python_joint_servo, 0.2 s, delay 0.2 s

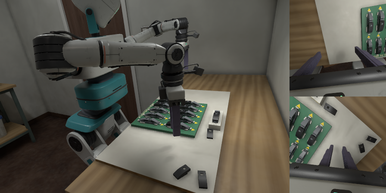R joints 106 37 -110 89 -76 81 23, 509 -201 90, 0 0 -100, 44 -90 -1, 34. L joints 123 62 -113 111 106 -91 43, 413 306 164, 0 0 -100, -4 -100 0, 128. Torso joints 302. Base. Camera 667 -684 426, -44 82 -37, 89 43 -12
right.servo_j([1.857, 0.647, -1.917, 1.558, -1.333, 1.407, 0.398])
right.gripper.move(0.034)
left.servo_j([2.155, 1.086, -1.970, 1.933, 1.857, -1.594, 0.753])
left.gripper.move(0.128)
torso.move(0.302)
base.move(0.000, 0.000, 0.000)

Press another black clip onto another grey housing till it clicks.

right.servo_j([1.792, 0.738, -1.898, 1.365, -1.381, 1.432, -0.279])
